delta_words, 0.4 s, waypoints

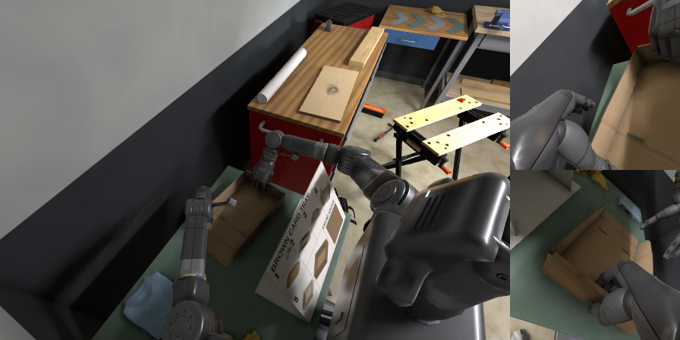R 25 861 634, 4 100 4, -58 5 -81, 4, tips 16 39 123, 20 58 125, 4 58 125, -13 57 121, -27 57 108. L -194 800 499, -2 99 12, 22 12 -97, 96, tips 15 12 123, 21 -104 125, 4 -106 125, -12 -107 122, -28 -105 102. Base. Camera 1689, -2 76 65, 100 2 0

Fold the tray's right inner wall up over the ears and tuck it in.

R right 18 down 3 away 12 tipnear 1 cw 1 tipleft 1 close 4t502518493i500488496m501494498r501498499l500500500 L right 0t500500500i500499500m500500500r500500500l501500500 B500500500
